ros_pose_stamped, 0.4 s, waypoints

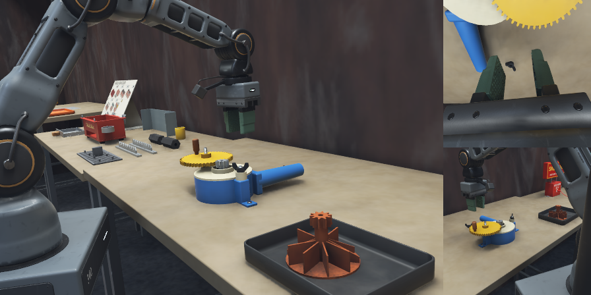R 501 231 135, 0 0 -100, -56 83 0, 38. Base. Camera 353 -709 279, 10 98 -20, 99 -12 -8
pose: {position: {x: 0.5013, y: 0.2312, z: 0.1345}, orientation: {x: 0.291, y: -0.957, z: 0.000, w: 0.000}}
gripper: {position: 0.0377}
base: {forward: 0.0000, left: 0.0000, turn_left: 0.000}

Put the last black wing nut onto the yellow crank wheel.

pose: {position: {x: 0.5852, y: 0.2419, z: 0.0872}, orientation: {x: 0.381, y: -0.925, z: 0.002, w: -0.001}}
base: {forward: 0.0001, left: 0.0000, turn_left: 0.000}
